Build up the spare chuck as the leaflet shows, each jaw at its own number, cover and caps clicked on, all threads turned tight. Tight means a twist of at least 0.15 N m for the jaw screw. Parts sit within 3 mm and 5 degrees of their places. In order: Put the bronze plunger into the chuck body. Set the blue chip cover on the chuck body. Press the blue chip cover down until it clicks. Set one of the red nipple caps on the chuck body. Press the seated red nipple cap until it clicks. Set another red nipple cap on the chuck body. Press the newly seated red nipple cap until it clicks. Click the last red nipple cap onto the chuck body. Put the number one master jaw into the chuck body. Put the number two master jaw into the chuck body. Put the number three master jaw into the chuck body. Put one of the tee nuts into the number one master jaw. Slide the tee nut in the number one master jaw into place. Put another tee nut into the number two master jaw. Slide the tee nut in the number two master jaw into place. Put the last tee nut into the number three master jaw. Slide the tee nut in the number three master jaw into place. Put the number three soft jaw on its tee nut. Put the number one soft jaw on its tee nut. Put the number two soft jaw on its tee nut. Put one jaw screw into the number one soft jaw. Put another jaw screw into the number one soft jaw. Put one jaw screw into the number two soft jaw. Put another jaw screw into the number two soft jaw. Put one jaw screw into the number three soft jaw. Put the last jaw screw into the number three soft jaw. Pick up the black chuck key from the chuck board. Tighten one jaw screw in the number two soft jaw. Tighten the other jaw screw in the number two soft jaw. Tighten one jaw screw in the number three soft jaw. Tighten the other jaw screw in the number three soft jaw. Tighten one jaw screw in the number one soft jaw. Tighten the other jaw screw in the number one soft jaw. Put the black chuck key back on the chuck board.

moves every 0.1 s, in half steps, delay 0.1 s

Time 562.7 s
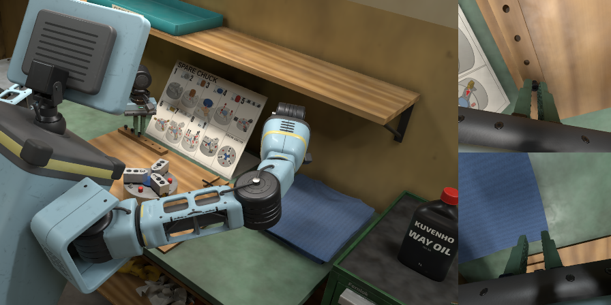C530 R549690529500600500432500426022e528650456 L438718637500600500406500467011e368666607

L502438496
L511426472500508500500
L523436444500516500500
L534454417500524500500e514472496
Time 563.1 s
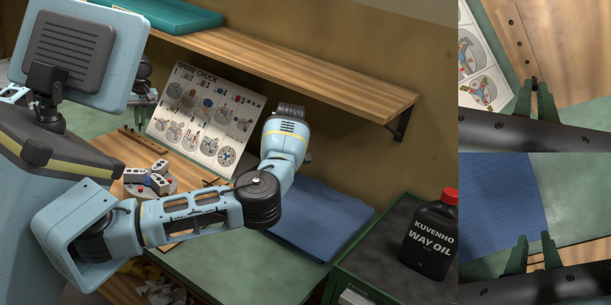C530 R549690529500600500432500426022e528650456 L440706633500600500404500471011e368662606

L540468401500530500500
L542476393500532500500
L542476393498532500500
L544476391498532500500e544482485
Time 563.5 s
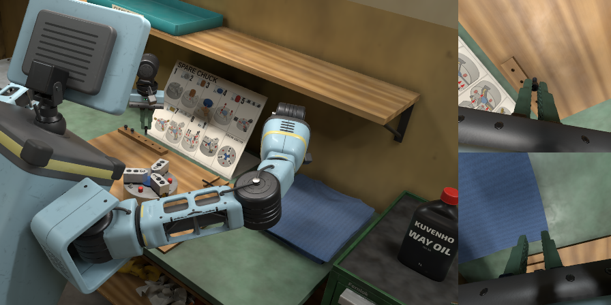C530 R549690529500600500432500426022e528650456 L448699612500600501400500492011e372657605

L544476391498530500500
L542476391500530500500
L542476393500532500500
L544478393498532500500e559480469
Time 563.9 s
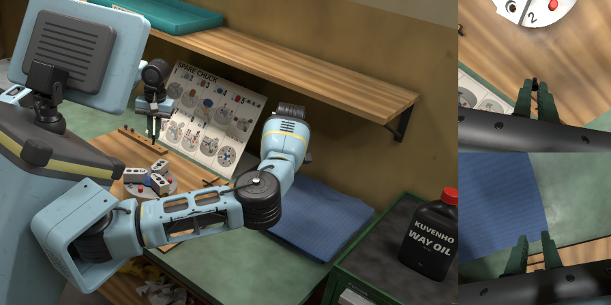C530 R549690529500600500432500426022e528650456 L458693588500600501401500516011e382654601

L542482397498530500500
L532488415500526500500
L523496440500518500500
L511498470500508500500
